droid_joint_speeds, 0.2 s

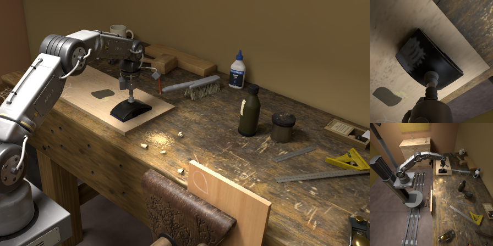R joints -17 54 -2 58 1 67 50, 661 179 62, 1 0 -100, -56 -83 -1, 40. Torso joints 469. Base. Camera -285 -843 823, 66 54 -52, 65 -76 5

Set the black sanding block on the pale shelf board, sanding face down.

[-0.01, -0.24, -0.01, -0.05, 0.00, 0.29, 0.01, 0.00, 0.000, 0.000, 0.000, 0.00]
